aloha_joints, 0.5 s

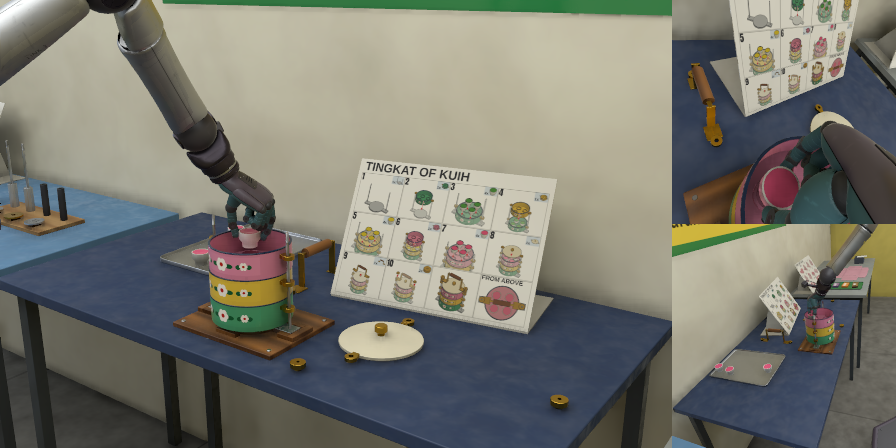R joints 43 59 36 96 80 -31 -64, 604 -156 176, 7 24 -97, 64 -76 -14, 23, tips 15 21 124, 15 72 126, 6 45 63, -10 42 56, -22 42 50. Torso joints 835. Base. Camera -484 -1198 659, 76 58 -30, 61 -80 -1
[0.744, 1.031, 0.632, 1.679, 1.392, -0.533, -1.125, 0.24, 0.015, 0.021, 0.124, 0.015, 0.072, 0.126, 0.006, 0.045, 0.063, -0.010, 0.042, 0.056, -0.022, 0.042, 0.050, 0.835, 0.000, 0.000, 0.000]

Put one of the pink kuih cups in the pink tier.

[0.730, 1.070, 0.613, 1.669, 1.328, -0.530, -1.066, 0.08, 0.015, 0.032, 0.122, 0.016, 0.060, 0.123, 0.006, 0.044, 0.063, -0.010, 0.043, 0.056, -0.021, 0.042, 0.050, 0.835, 0.000, 0.000, 0.000]
